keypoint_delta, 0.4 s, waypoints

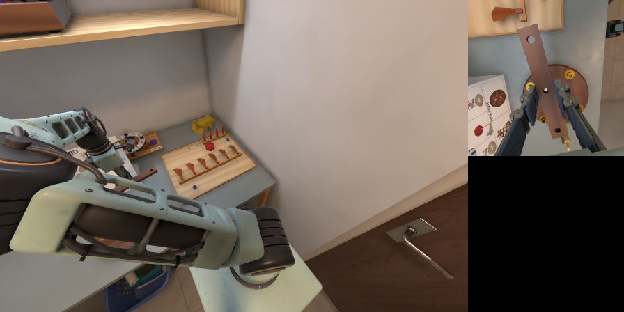R -417 529 344, 0 100 1, 67 1 -74, 29. Base. Camera 788, 0 75 67, 100 0 0

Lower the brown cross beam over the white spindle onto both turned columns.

R400492408504501495499500505 B500500500
